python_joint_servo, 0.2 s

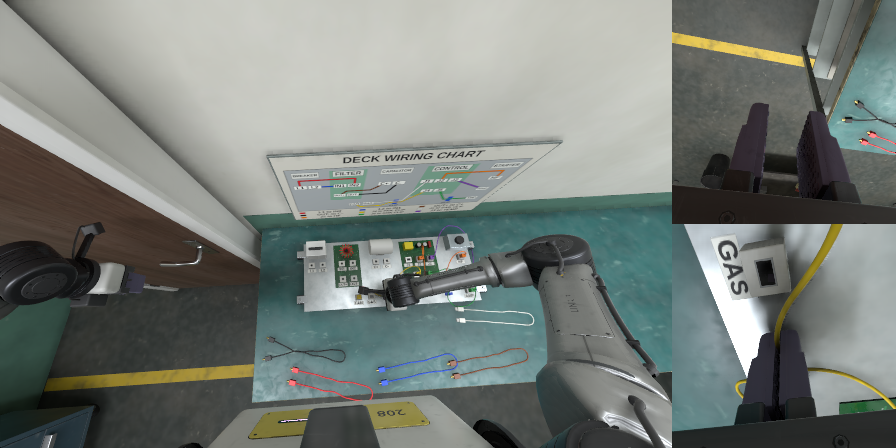R joints 54 41 -121 114 34 -60 7, 254 -188 38, 0 0 -100, 100 2 0, 1. L joints 57 97 -75 132 81 -74 36, 300 450 337, 0 0 -100, 0 -100 0, 24. Torso joints 608. Base. Head -4 69. Camera 216 -3 851, 36 -2 -93, -6 -100 0
right.servo_j([0.942, 0.710, -2.120, 1.995, 0.600, -1.045, 0.119])
right.gripper.move(0.001)
left.servo_j([1.000, 1.698, -1.310, 2.300, 1.414, -1.296, 0.635])
left.gripper.move(0.024)
torso.move(0.608)
base.move(0.000, 0.000, 0.000)
head.move(-0.063, 1.201)

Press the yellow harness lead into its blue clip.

right.servo_j([0.929, 0.713, -2.112, 1.998, 0.591, -1.052, 0.144])
right.gripper.move(0.000)
